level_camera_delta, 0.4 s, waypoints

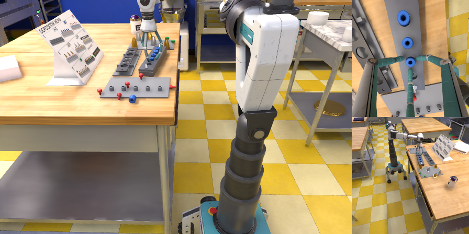R -141 486 1284, 0 100 0, 68 0 -73, 41, tips 0 -27 199, 24 13 199, -23 13 199. Base. Camera 1438, -1 56 83, 100 2 0

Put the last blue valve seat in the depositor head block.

R499481498500500500501t500499501i501501500m499500500
